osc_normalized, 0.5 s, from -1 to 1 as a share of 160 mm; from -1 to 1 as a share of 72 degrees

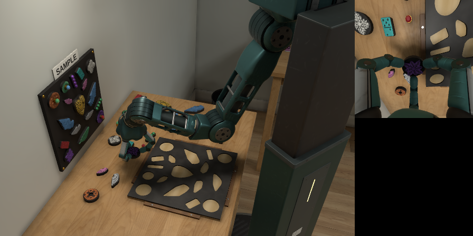R 280 364 66, 5 1 -100, -100 -7 -5, 44, tips 0 -32 137, 26 15 136, -25 15 136. Base. Camera -559 722 906, 67 -43 -61, -54 -84 0

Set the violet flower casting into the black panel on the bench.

[-0.638, -0.494, -0.001, -0.001, 0.021, 0.100, 0.62, 0.000, 0.000, 0.000, 0.000, 0.000, 0.000, 0.000, 0.000, 0.000, 0.000, 0.000, 0.000]
